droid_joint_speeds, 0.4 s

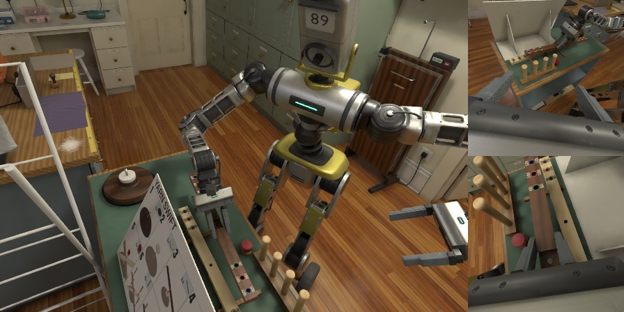R joints 45 31 -53 104 -120 64 -7, 486 -21 98, 32 59 -74, 88 -48 0, 31. L joints 60 110 -64 109 -21 63 -85, 352 365 285, 41 -77 -49, -90 -43 -7, 110. Torso joints 408. Base. Camera 873 289 783, -63 -45 -63, -62 79 5

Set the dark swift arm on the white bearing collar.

[-0.31, 0.78, 0.33, 0.50, 0.31, -0.14, -0.03, 1.00, 0.00, 0.00, 0.00, 0.00, 0.00, 0.00, 0.00, 0.00, 0.000, 0.000, 0.000, 0.000]
